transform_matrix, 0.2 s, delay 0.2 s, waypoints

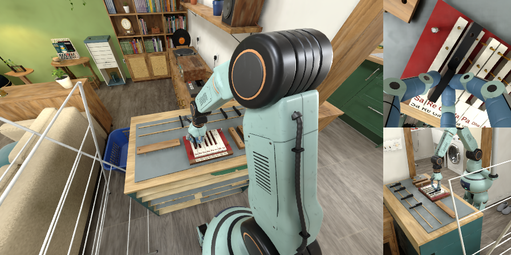R 454 61 88, 7 3 -100, 2 -100 -3, 9, tips 0 -18 147, 9 6 146, -7 6 146. Base. Head -14 49. Camera 45 191 687, 64 -16 -75, -25 -97 0
matrix: 0.997 0.017 0.073 0.454 0.014 -0.999 0.034 0.061 0.073 -0.033 -0.997 0.088; gripper: 0.009; thumb: 0.000 -0.018 0.147; index: 0.009 0.006 0.146; middle: -0.007 0.006 0.146
base: 0.000 0.000 0.000
head: -0.249 0.851

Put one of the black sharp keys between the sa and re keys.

matrix: 0.993 0.013 0.117 0.453 0.007 -0.999 0.053 0.061 0.117 -0.052 -0.992 0.074; gripper: 0.000; thumb: 0.000 -0.012 0.145; index: 0.006 0.003 0.144; middle: -0.004 0.002 0.143
head: -0.257 0.847
